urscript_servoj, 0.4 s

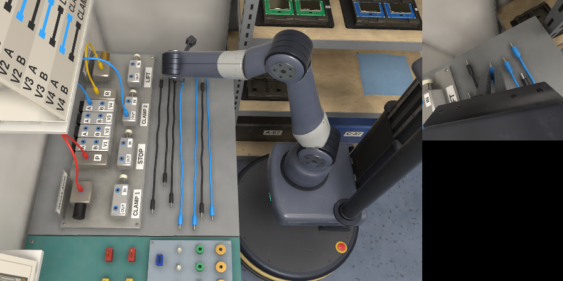R joints 21 32 82 -40 65 -83, 468 -292 39, -10 -58 -81, -98 18 0, 11. Torso joints 301. Base. Camera 426 545 1073, -4 -48 -88, -100 1 4
servoj([0.3590, 0.5504, 1.4381, -0.6999, 1.1313, -1.4437])
rq_move(229)
set_torso([0.301])
set_base([0.000, 0.000, 0.0000])

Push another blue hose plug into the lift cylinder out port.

servoj([0.4363, 0.6400, 1.1121, -0.3393, 1.3934, -1.5312])
rq_move(255)
